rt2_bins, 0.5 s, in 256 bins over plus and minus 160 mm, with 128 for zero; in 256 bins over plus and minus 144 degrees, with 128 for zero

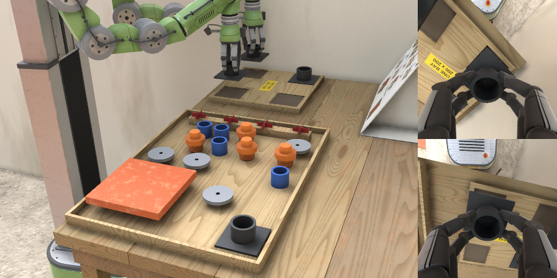R 471 158 922, 0 0 -100, -6 100 0, 37, tips 19 -26 146, 18 26 146, -18 26 146, -18 -26 146. L 510 359 923, 0 0 -100, -53 85 0, 35, tips 19 24 146, 18 -27 146, -18 -27 146, -18 26 146. Base. Camera 848 -1505 1515, -24 86 -46, 97 25 -5

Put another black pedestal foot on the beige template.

0 126 127 94 128 128 129 210 128 128 128 129 128 127 129 128 128 129 128 128 124 128 93 128 128 128 215 128 128 128 128 128 128 128 128 128 128 128 128 128 128 128
